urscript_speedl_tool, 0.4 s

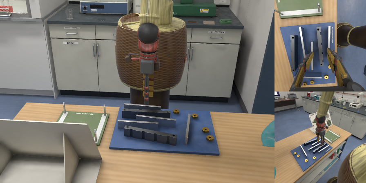R 45 623 1107, 1 100 1, 13 -1 99, 54. Base. Camera 749, 0 48 88, 100 0 0

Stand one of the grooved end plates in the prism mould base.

speedl(in_tool([0.008, 0.004, 0.058, 0.00, -0.01, -0.09]), a=5)
rq_move(198)
set_base([0.000, 0.000, 0.000])
